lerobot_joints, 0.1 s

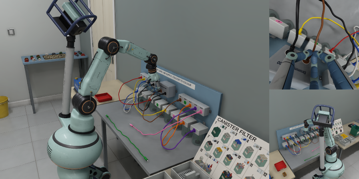R joints -6 13 94 -4 51 -82, 518 47 237, 20 -1 -98, 1 100 -1, 0, tips 0 -14 146, 3 2 147, -5 3 143. Torso joints 215. Base. Camera -397 -1257 871, 46 81 -37, 87 -49 0
{"j1.pos": -6.0, "j2.pos": 13.2, "j3.pos": 94.0, "j4.pos": -3.5, "j5.pos": 51.3, "j6.pos": -82.0, "grip.pos": 0, "thumb_x.pos": 0.0, "thumb_y.pos": -13.9, "thumb_z.pos": 146.0, "index_x.pos": 3.2, "index_y.pos": 1.7, "index_z.pos": 146.5, "middle_x.pos": -4.9, "middle_y.pos": 3.0, "middle_z.pos": 142.7, "t1.pos": 215.1, "forward.pos": 0.0, "left.pos": 0.0, "turn_left.pos": 0.0}

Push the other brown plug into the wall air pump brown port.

{"j1.pos": -5.8, "j2.pos": 14.0, "j3.pos": 93.0, "j4.pos": -3.7, "j5.pos": 50.5, "j6.pos": -82.1, "grip.pos": 38, "thumb_x.pos": 0.0, "thumb_y.pos": 24.6, "thumb_z.pos": 114.0, "index_x.pos": -39.3, "index_y.pos": -22.3, "index_z.pos": 88.5, "middle_x.pos": 32.6, "middle_y.pos": -18.6, "middle_z.pos": 97.8, "t1.pos": 215.1, "forward.pos": 0.1, "left.pos": 0.0, "turn_left.pos": 0.0}
